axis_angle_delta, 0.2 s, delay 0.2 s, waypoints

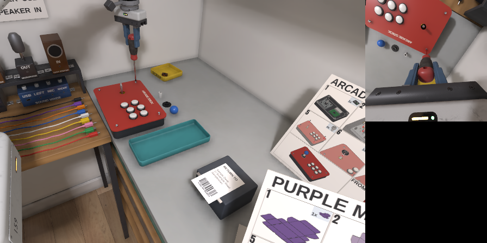R 581 494 225, 0 1 -100, -53 85 0, 31. Base. Camera 319 -346 554, 40 66 -63, 88 -48 6

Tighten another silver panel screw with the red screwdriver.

position: -0.2 0.1 -0.2; rotation: 0.00 0.00 -1.00 53.8; gripper: 2.2
base: 0.0 0.0 0.0
